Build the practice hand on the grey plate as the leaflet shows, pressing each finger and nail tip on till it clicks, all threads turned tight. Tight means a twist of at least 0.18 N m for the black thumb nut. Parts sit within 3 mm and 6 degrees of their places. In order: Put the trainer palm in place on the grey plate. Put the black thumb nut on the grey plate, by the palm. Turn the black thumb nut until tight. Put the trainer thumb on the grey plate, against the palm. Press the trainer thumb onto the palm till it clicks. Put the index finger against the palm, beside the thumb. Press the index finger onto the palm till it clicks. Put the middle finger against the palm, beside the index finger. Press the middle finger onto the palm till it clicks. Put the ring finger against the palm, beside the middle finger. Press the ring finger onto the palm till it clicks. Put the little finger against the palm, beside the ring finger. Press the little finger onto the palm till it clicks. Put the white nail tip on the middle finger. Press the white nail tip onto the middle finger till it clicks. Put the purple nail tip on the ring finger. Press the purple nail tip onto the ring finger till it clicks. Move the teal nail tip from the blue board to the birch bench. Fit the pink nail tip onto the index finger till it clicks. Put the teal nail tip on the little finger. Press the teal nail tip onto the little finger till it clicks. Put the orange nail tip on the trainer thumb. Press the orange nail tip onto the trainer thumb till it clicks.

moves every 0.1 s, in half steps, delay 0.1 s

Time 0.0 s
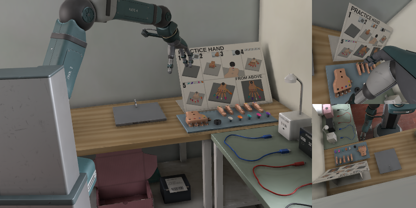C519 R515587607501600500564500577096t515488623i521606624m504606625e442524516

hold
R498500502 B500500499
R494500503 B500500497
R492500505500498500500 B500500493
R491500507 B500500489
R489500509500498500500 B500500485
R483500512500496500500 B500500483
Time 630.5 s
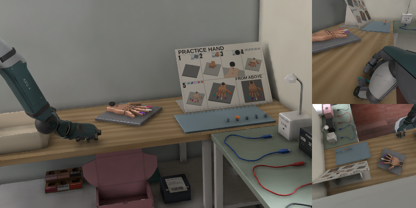C519 R422648586493575566599495516008t517531606i518564608m507543574e371534513

R500500500
R502500502
R508498503
R512498503498500500500
R514500501498500498500
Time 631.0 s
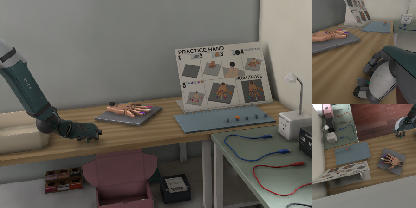C519 R424647587493575566599495515008t517531606i518564608m507543574e372534513

R510504499
R506504499
R502504500
R500502498
R498504498
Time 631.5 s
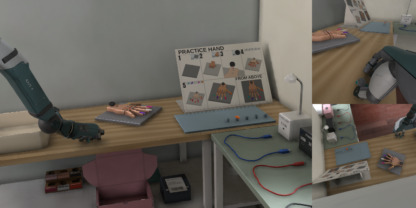C519 R425648586494575565599495515008t518531606i518564608m507543574e372535513

R498504500
hold
hold
Rt500499501
R500500500
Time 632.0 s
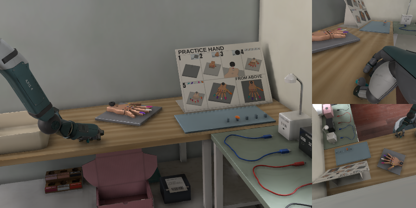C519 R425648586494575565599495515007t518531606i518564608m507543574e372535513

R498496498
R494494497
R489494491
R487498485
R489500485
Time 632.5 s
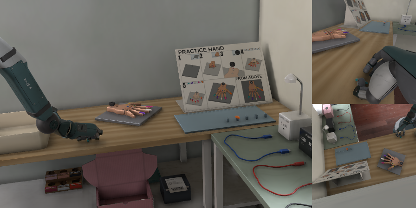C519 R423648585494575565599495516008t518530607i518564608m507543574e372534513

R493500493
hold
hold
hold
R502498502496498500500t500505500i501495500
R502498504494496499500
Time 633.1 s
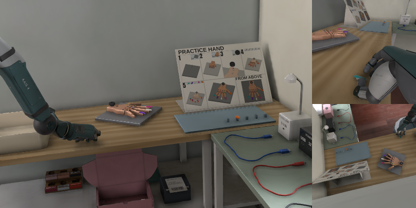C519 R422648584493576565599495516007t518531607i518563608m507543574e371533512

R505498506492494499500i501495500
R503500506490494499500i500495500
R503500508490494499500i500495500
R503502506492494499500t499497500i500495500
R500504504t500496500i501495500
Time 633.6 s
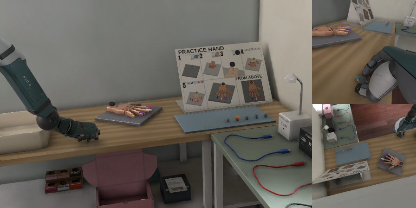C519 R423648585491581558598495521000t518535607i519555608m507543574e371533512

R500504504t500501499i500499499
Rt501505498i501498498m500500498
R500502500t500505500i500498500m499500500
R500502498t500504501
R498504498t500503501i500499501
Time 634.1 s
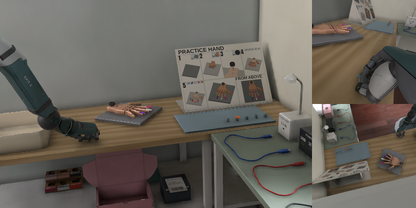C519 R423649586491581558597495522000t518537607i519551608m506543573e371533513

Rt500500499
R496504500t500502497i500498498m500500499
Rt501504496i501496497m500500497
R498504500t501505497
Rt501505498i501496499m500500497
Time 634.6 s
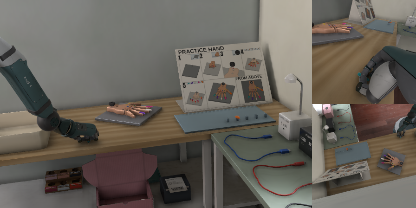C519 R422649585491581558597495522000t518538605i520550606m506543571e371534513

Rm500500497
Rm501500497
Rt500506497i500496498m501500497
Rt500506498m500500497
Rm500500497
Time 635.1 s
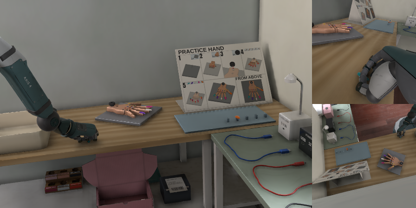C519 R422649585491581558597495522000t518538606i520549606m507543567e371534513

Rm500500497
R498502500t501506497m500501498
R496502498m500501498
hold
R496502500m500501499
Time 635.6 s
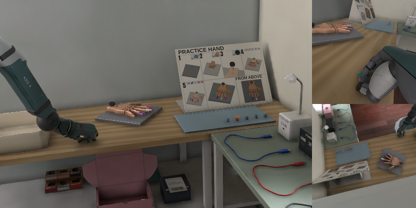C519 R422649585491581558597495522000t518539606i520549607m507544563e371533513

hold
R498500500
R500496500
R500494500
R504492498
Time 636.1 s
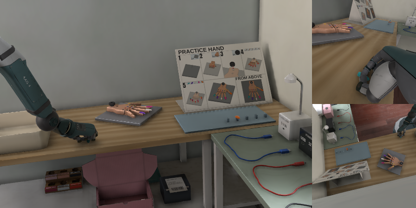C519 R421649585491581558597495522000t518539606i520549607m507545563e371533513

R506492495
R506496497t500504499i500498499m500500499
Rt500501500i501500500m500500501
Ri501500500m500499503
Ri500500499m500499504
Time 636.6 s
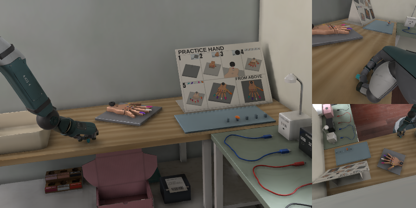C519 R422648585491581558597495522000t517539606i520550607m507545564e371532512

R500500498m500499503
Rt500499499i499502500m500500503
R500498498t500494501i499509501m500500505
R502498496t500492502i498512501
R502500496500502500500t500493501
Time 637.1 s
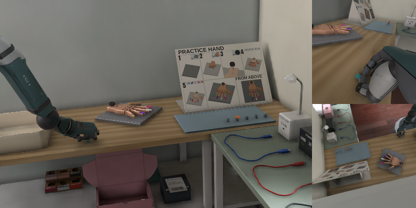C519 R422648584491581558597495522002t517534607i519558608m507544570e371532512

R502504496502502502500i499506500m500500502
R502504498m500500502
R502504500t500500499i500501500m500500502
R502504502i500499500m500500502
Ri500499500
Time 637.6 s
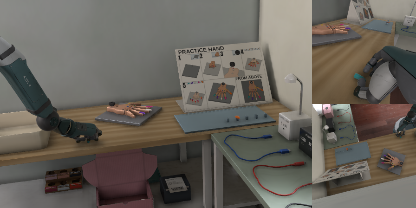C519 R423649584491581558598495521008t517531606i518564608m507544573e371533512

hold
hold
R498502504
R499504510502500502500
R499506514
R499506512
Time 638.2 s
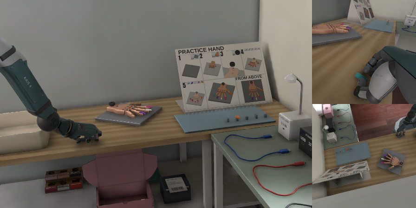C519 R423649585491580559598496520008t517531606i518563608m507544574e371534513

R499504506
R498502502
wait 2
R500500500500500500500
hold
Rt500505500i500495500
R500500500
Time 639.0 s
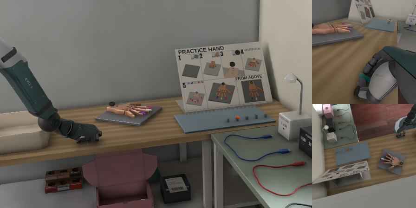C519 R422650587491580559598496521007t517532606i518562608m507544574e371535514

Ri501495500
Ri501495500
R500500500t500497500i500499499
Rt500498499i500499498m500500499
Rt501499499m500500498
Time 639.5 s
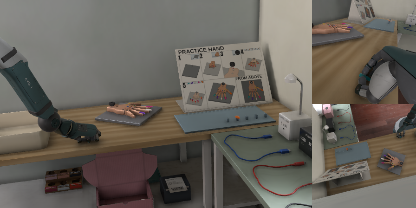C519 R422650587491580559598496521003t517533606i518558607m507544574e371535514

Rt500501500i500498500m500500497
R500500500m500500497
Rt500501500
Ri500498499
Rt500502500
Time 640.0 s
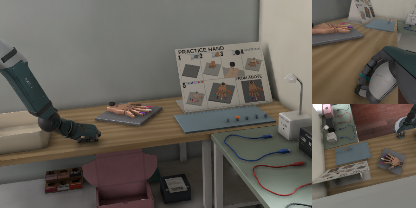C519 R422650587491580559598496521002t518534606i518557608m507544570e371535514

Rm500500499
hold
hold
hold
R500500500503498494500
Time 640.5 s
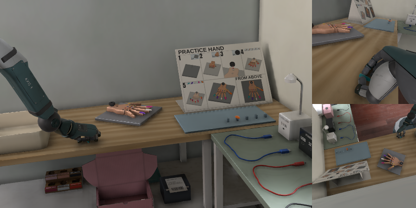C519 R422650587491580559598496521002t517534606i518557608m507544569e371535514

R500500500509496485500
R500500498510494481500
R500500498509496483500
R500500500505498490500
hold
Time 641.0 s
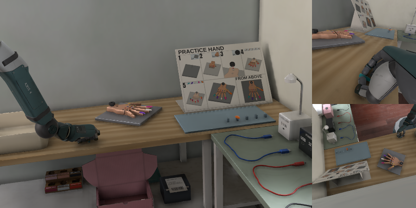C519 R423650587498577564596483524002t518534606i518557608m507544569e372537515

hold
hold
Rt500500499i500499499
Rt500499500i500499500
Rt500497500i500502500
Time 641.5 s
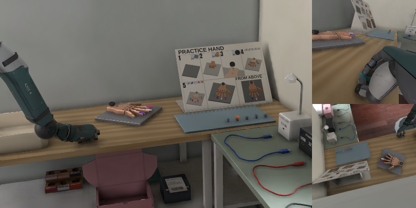C519 R423650587498577564596483524002t518534606i518557608m507544569e372537515

Rt500496502i500504500
Rt500497501
hold
Rt499498500
hold
Rt499497500
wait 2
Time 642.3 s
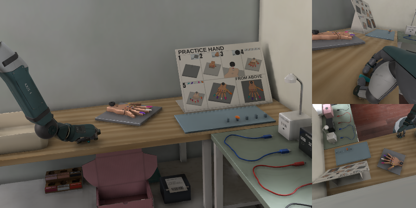C519 R423650587498577564596483524007t518530606i518561608m507544569e372537515

hold
R500500498492498503500t498498501
R500500500482496506500
R502498500477494508500
R502498500477494510500t499499501
R502498500481496508500t500500501i500501500
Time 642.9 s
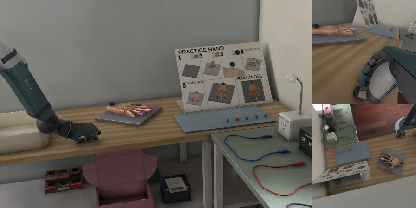C519 R422650587493584554595490528009t517529607i518561608m507544569e371534514

R502500500487496507500t501503500m500500503
Rm500500504
hold
R500498500500500500500m499500502
hold
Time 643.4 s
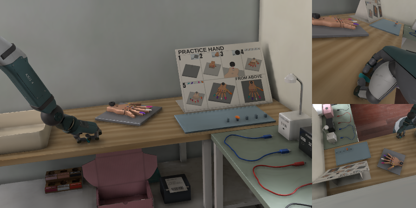C519 R422650587488587547595496530006t518532607i518562608m506544573e371533513

Rt500504500i500495500m500500501
Rt500504500m500500501
Rt500504500i500495500
R500500502i501494500
Rt500498499i500498499
Rt500499498m500500498
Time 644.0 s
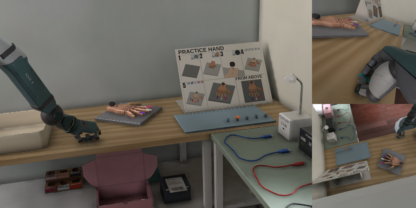C519 R422650587488587547595496530001t518534607i519557609m506544574e371533513

Rm500500497
Rt500503499i500498499m500500497
Rm500500497
Rt500502500
hold
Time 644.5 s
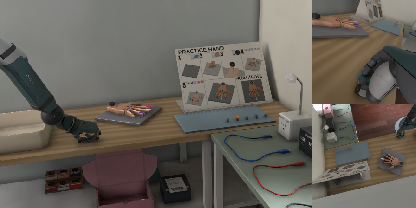C519 R422650587488587547595496531001t517534606i518557608m506544570e371533513

hold
hold
hold
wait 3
R500498498
R500494498
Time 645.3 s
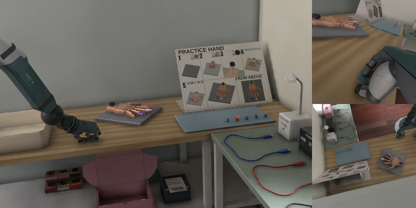C519 R422650587488587547595496531001t517534607i518556608m506544570e371533513

R500492500
R500492500
R500492500
R500488500
R500488500
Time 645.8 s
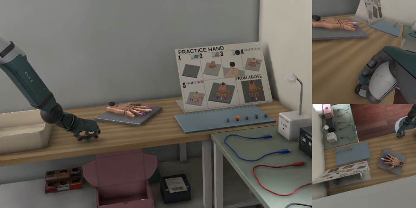C519 R422648587488587547595496530001t517534607i519556608m506544569e370532512

R500492500
R500496500
hold
hold
R503494508498498500500
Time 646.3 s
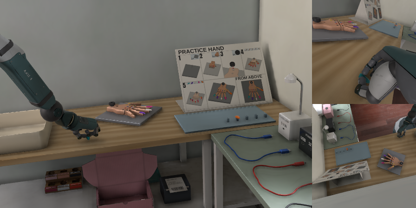C519 R422647587488587547595496531001t517534607i519556608m506544569e370531512

R507486515
R510474525496494498500
R513468535492492499500
R518464549490488497500
R521466560488486497500t501503499
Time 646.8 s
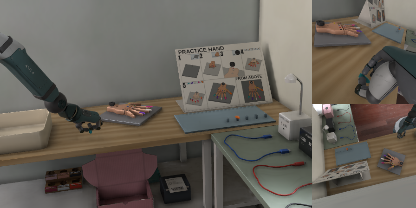C519 R425640594487590542593497536001t517534607i519556608m506544569e369531513

R524474568486484497500
R526484572484482497500
R527492574484482495500
R526496572486482495500
R524498564488484495500
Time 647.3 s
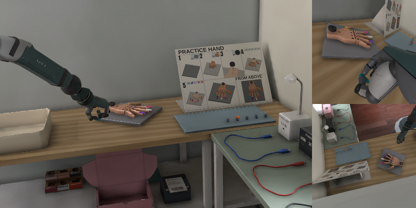C519 R432637612484595526586501550001t518534607i519556608m506544569e371543520

R521500552490486497500
R516498541494490497500
R511498529496492498500
hold
R500500504
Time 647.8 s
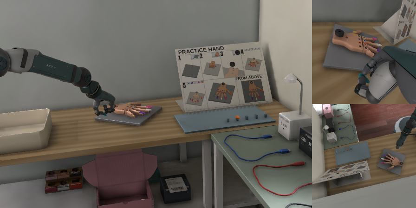C519 R435637621484597518582503557001t518534607i519556608m506544569e373556525

hold
R500500500
hold
B508500500
B523500500
R504502502500500500500 B540500500
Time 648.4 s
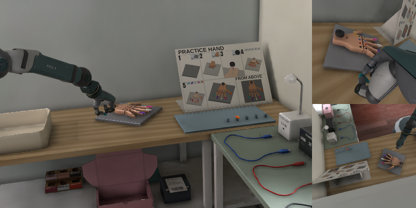C519 R436636621484597519582502557001t518534607i519556608m506544569e376556525

R506504501 B552500500
B557500500
B555500500
B547500500
B535500500
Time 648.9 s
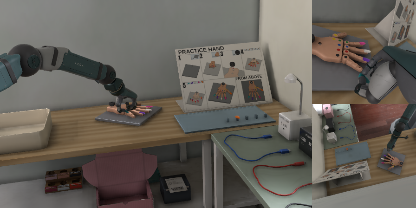C519 R463637626484597519582502557001t518534607i519556608m506544569e402556530

B518500500
hold
hold
hold
hold
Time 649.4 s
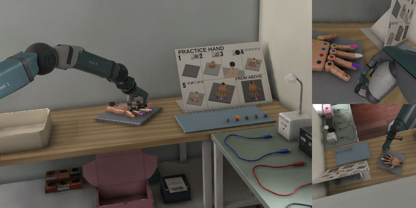C519 R469637628484597519582502557001t518534607i519556608m506544569e407556531

hold
hold
R496508504
R495516508498498500500
R491520511
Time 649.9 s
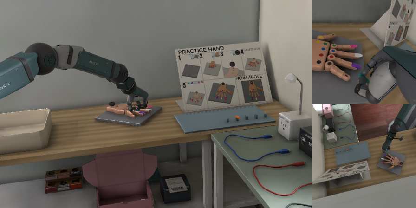C519 R469638628484597519582502558001t518534607i519556608m506544569e407557532

R493516511
R495514506500500502500
R496510504
hold
hold
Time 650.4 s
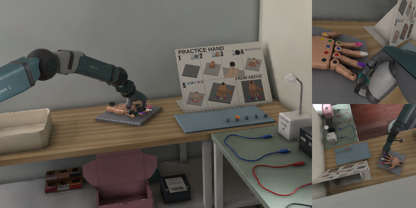C519 R467641630483597518581504558001t518534607i519556608m506544569e406561533

hold
R500500500
hold
R493500507502500500500
R487502511504500500500
R487504513
R491504513
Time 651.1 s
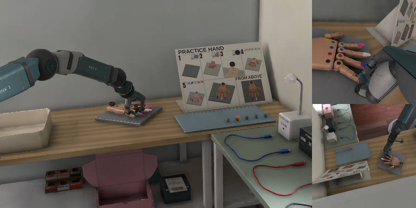C519 R465642632483597520581503558001t518534607i519556608m506544569e406561534

R493504509
R495502506
R498500504500500500500
hold
hold
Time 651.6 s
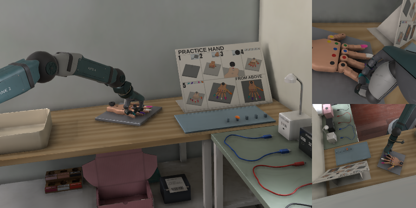C519 R464643634482596520581503559001t518534607i519556608m506544569e405563535

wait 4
R502500498
hold
hold
R500498500
hold
hold
R498500502
hold
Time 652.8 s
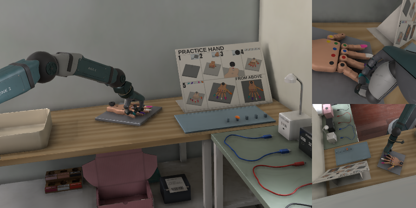C519 R464642634482596520581503559001t518534607i519556608m506544569e405563535

hold
hold
R502500498
R502502498
hold
hold
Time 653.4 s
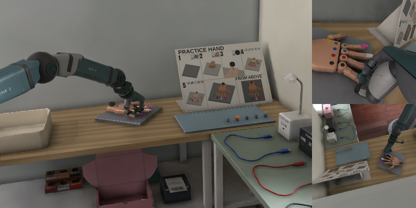C519 R465643634482596520581503558001t518534607i519556608m506544569e405563535

hold
R498500500
hold
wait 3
R498502498
hold
